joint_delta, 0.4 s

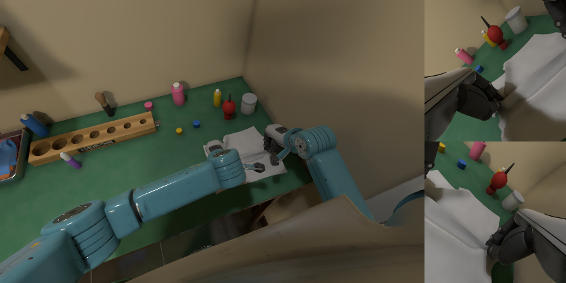R joints -10 13 9 122 13 -68 4, 386 -320 784, 1 0 -100, 100 -9 1, 0, tips 13 42 122, 21 50 126, 4 53 124. L joints 46 -9 -86 80 1 -87 84, 392 -136 785, 1 -1 -100, -100 5 -1, 0, tips 14 -49 120, 22 -57 126, 3 -57 124. Torso joints 318. Base. Head -20 57. Camera 130 -24 1360, 51 -19 -84, -34 -94 0

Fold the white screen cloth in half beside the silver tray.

R503505502523504477502500t506529485i497475487m501492496 L506512506534500476493500t505479488i498524488m501509496 B500500500 E500500
